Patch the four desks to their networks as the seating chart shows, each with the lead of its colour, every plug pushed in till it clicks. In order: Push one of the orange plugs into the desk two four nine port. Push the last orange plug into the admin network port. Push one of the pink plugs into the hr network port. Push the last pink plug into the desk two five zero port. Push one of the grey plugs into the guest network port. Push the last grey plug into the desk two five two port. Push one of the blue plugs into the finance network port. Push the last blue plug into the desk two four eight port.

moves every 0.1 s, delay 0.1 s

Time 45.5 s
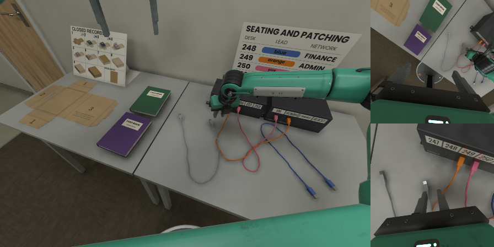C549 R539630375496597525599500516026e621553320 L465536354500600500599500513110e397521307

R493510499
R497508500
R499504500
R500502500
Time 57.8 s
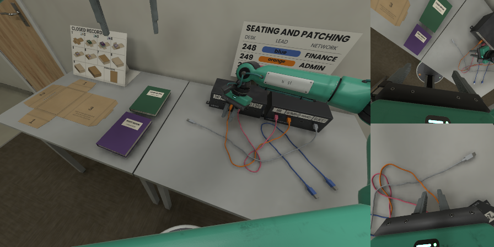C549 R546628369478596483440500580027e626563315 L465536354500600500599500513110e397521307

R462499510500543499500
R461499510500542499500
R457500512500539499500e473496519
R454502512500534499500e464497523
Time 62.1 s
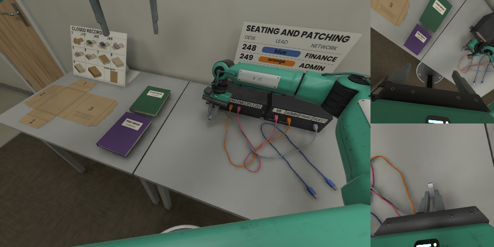C549 R533630372489596476409500542013e609564327 L465536354500600500599500513110e397521307

R523499495501459500500
R522500496501459500500
R522500496500459500500
R522499496500459499500e504494498
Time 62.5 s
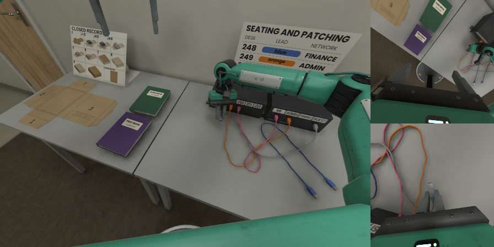C549 R544630371506597475403499477013e611563326 L465536354500600500599500513110e397521307

R522499496500459499500e506491497
R522499497500460500500
R522499497500459500500
R522500497500459500500
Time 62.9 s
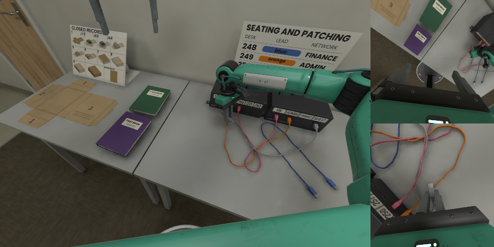C549 R552630370518596481427500431013e614560324 L465535354500600500599500513110e397521307

R521500498500460500500
R520499498500460500500
R520499498500459500500
R520499497500459500500e519494485
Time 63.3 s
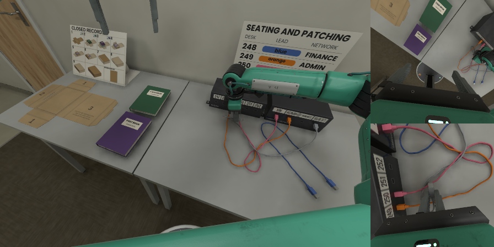C549 R561630369526597494478500402013e621558319 L465535354500600500599500513110e397521307

R519499497500459500500
R518499498500460500500
R518500498500460500500
R518499498500459500500
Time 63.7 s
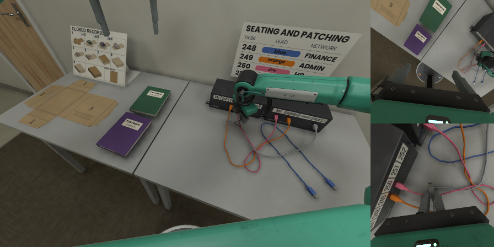C549 R569631368525596509537500407013e630557312 L465536354500600500599500513110e397521307

R518500498500459500500
R522501499500459500500
R525504501500462500500e522499473
R521508508500474500500
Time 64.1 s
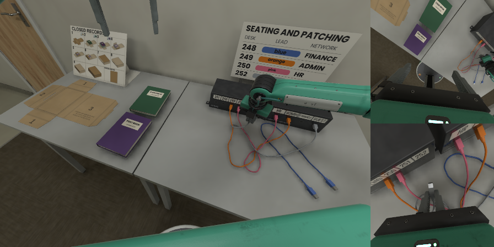C549 R578631368515596521582500443013e641557301 L465536354500600500599500513110e397521307

R515510516500488500500
R508508516
R505503513
R502499508
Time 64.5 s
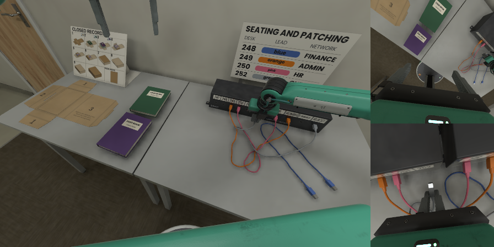C549 R585636374509597524594500465013e643558297 L465537354500600500599500513110e397521307

R502498505501500500500
R501498503
hold
hold
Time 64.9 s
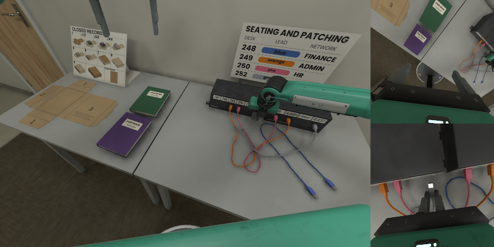C549 R586636377509597525594500465013e643558298 L465537354500600500599500513110e397521307

hold
hold
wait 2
R499499501
R499498504500499500500
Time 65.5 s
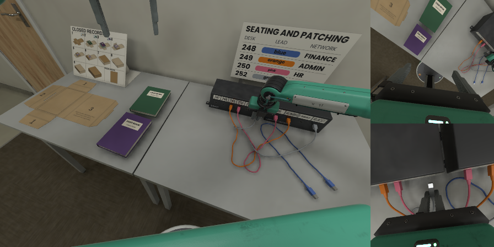C549 R586636377509596525594500465013e642558298 L465537354500600500599500513110e397521307

R500498508
R502498511
R503499510
R503499508
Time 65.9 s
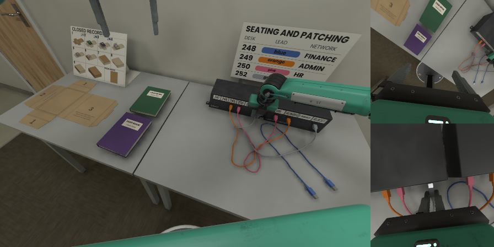C549 R587636381509597524594500466013e641558299 L465537354500600500599500513110e397521307

R502499506
R502499506
R502500506
R503500508
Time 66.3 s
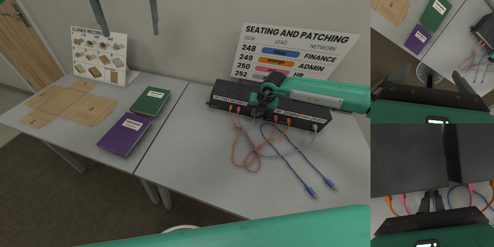C549 R588636383509597524594500466013e640559301 L465536354500600500599500513110e397521307

R504500509
R503500508
R503500508
hold
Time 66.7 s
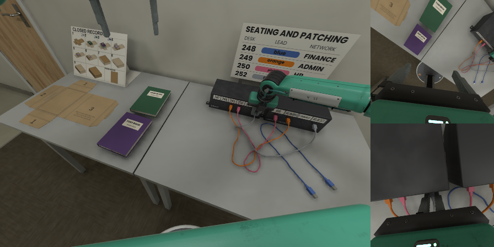C549 R588636385508597523594500466013e640559303 L465536354500600500599500513110e397522308

hold
R501500502
R500500498
R499500497
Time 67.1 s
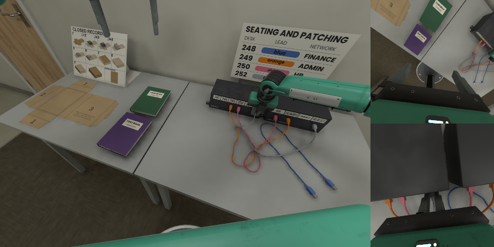C549 R588636384509597524594500466013e640559301 L465537354500600499599500513110e397521307

hold
hold
hold
R499499498500500500514
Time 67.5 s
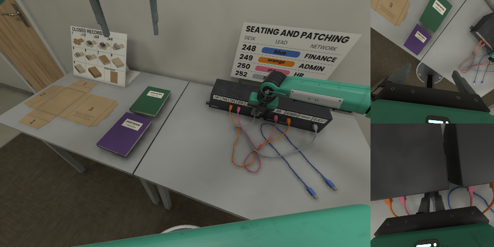C549 R588636384509596525594500465013e640559301 L465537354500600500599500513110e397521307

hold
hold
hold
R499497498
R498488495
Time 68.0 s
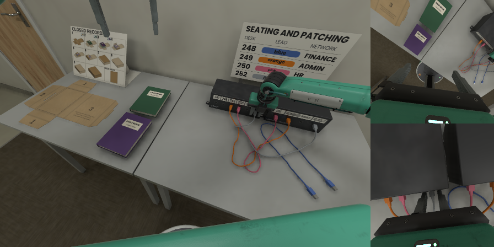C549 R588636383509597525594500466027e640559301 L465537354500600500599500513110e397521307

R497479489500501500500
R497478474500504500500e509491488 Le501501500
R500482460500510500500
R510490455499522500500
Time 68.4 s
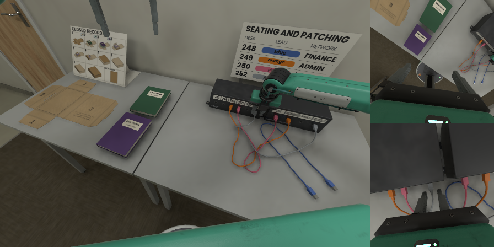C549 R587629378509596525593500463027e643556297 L465536354500600500599500513110e397521307

R521496458499534500500
R527500462499541500500
R528501463500543500500
R527500463500543499500
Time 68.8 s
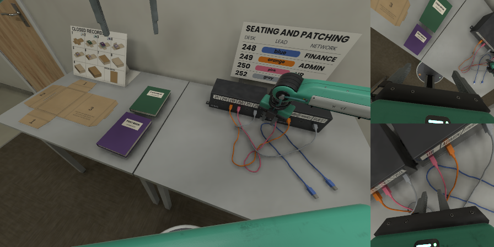C549 R594627361518597518569500428027e649556287 L465536354500600500599500513110e397521307

R527500463499542499500
R527500463499542500500
R526500463499542500500
R526500463500542500500
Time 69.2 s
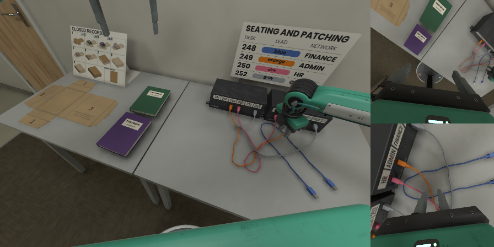C549 R606627346526597504515500401027e654558277 L465536354500600500599500513110e397521307

R525499464500542500500
R525499463499543500500
R524500463499542500500
R524500464500542499500
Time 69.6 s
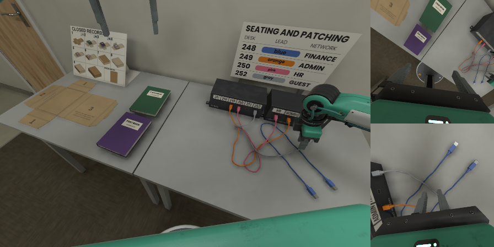C549 R617628331523597488454500411027e659558263 L465536354500600500599500513110e397521307

R523500464500541499500e506502462
R524500463499540500500e505505458 Le502501501
R525502462499536500500
R521506469500523500500
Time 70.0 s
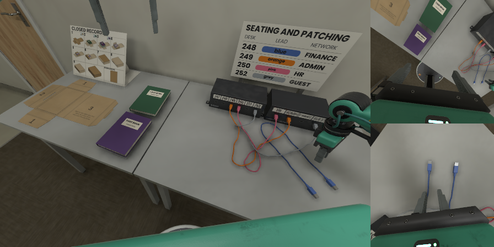C549 R628628313510597476409499459027e662559241 L465536354500600500599500513110e397521307

R515512476500510500500
R507511486
R502509494
R500505498
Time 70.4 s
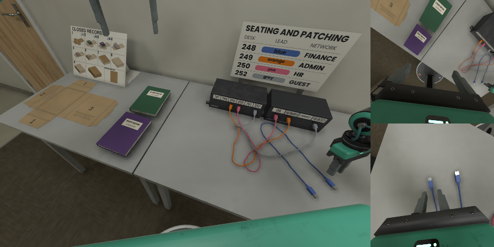C549 R634633305507597475404499473027e661559234 L465536354500600500599500513110e397521307

R500502498
hold
R499499499
hold
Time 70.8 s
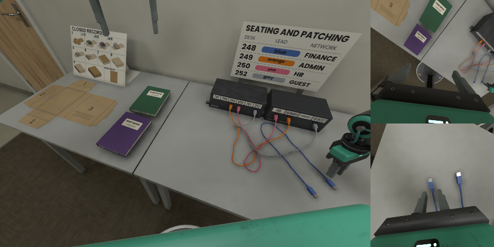C549 R634634305507597475404499472027e661559234 L465536354500600500599500513110e397521307

hold
hold
hold
R500504497
R501510496500498500500
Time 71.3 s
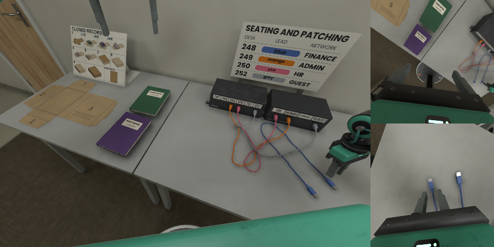C549 R634634305507597475404499472027e661559234 L465536354500600500599500513110e397521307

R502517494500496499500
R502521493501496499500
R501519493500497500500
R501512496
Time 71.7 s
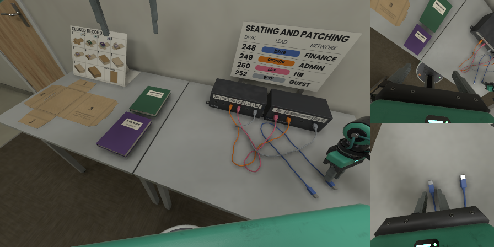C549 R635641303509596475405500468027e661559234 L465536354500600500599500513110e397521307

R500507497
R500504498
Re499504500
hold
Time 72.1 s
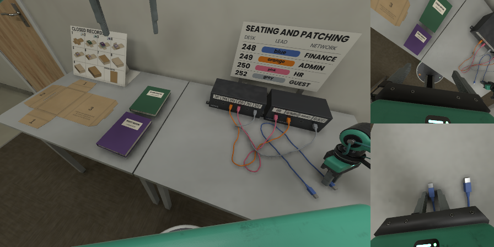C549 R636645302509596475406500467027e662559234 L465536354500600500599500513110e397521307

hold
hold
R500500499500500500473
hold
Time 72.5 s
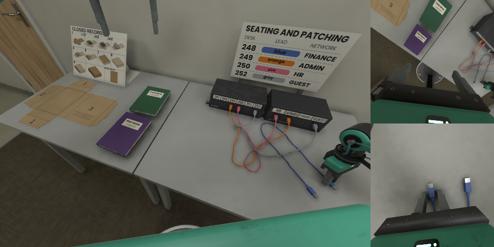C549 R636645302509596475406500467027e662560234 L465536354500600500599500513110e397521307

hold
hold
hold
hold
R499490499
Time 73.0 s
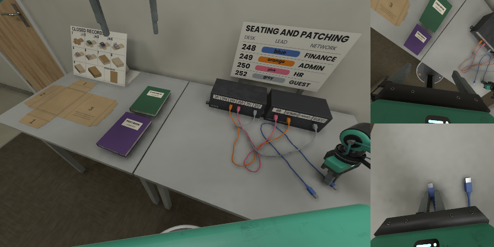C549 R636645302509596475406500467013e661560234 L465536354500600500599500513110e397521307

R499479500500498500500
R499471509501489500500
R498472518500478500500
R498481523500469500500
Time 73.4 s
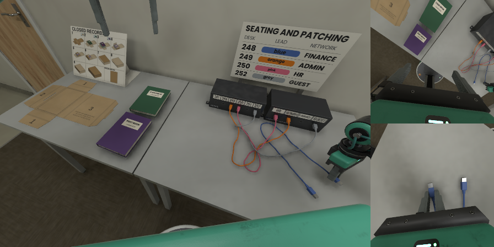C549 R636637305511597477410500457013e661560233 L465536354500600500599500513110e396521307

R499491524500464500500
R499497524500462500500
R498498525501461499500
R497499525501461500500
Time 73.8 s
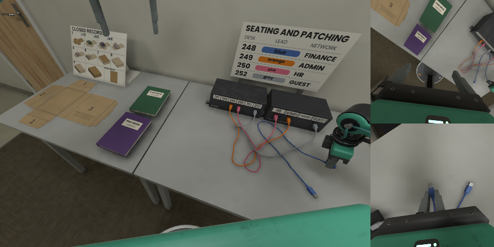C549 R635633316522597487449500414013e661558242 L465536354500600500599500513110e397521307

R497499525501461500500
R497499525500461500500
R497499525500461500500
R497499525501461500500
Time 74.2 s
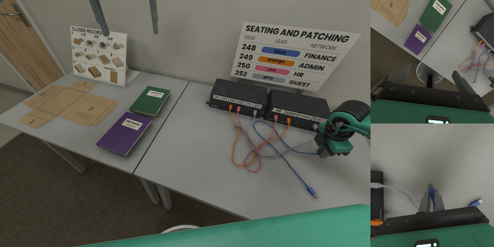C549 R635633326526597499497499400013e661558246 L465536354500600500599500513110e397521307

R496499525501460500500
R495499525501460500500
R495499526501461500500
R495499525500461500500
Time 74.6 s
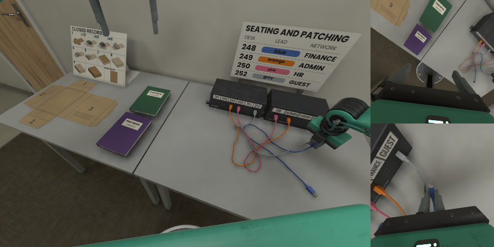C549 R633633337522597513552500414013e661558249 L465536354500600500599500513110e397521307

R496499525500461500500
R497500528501463500500
R499502532501467500500
R503503530501479499500
